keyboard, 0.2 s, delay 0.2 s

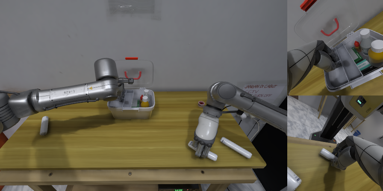R 229 504 314, 0 100 0, -54 0 -84, 15, tips 16 36 134, 25 68 136, 6 67 135, -11 45 64. L -116 435 556, 0 100 0, 0 0 -100, 0, tips 17 -43 134, 26 -56 135, 6 -58 135, -11 -44 64. Base. Head 5 37. Camera 1273, 0 60 80, 100 0 0

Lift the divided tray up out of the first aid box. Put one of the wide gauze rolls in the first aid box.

R> a19 r22 w10 e5 j1 x1 middle 0 -1 1 ring 0 0 1 L> a4 r21 s1 ring 0 -1 -1
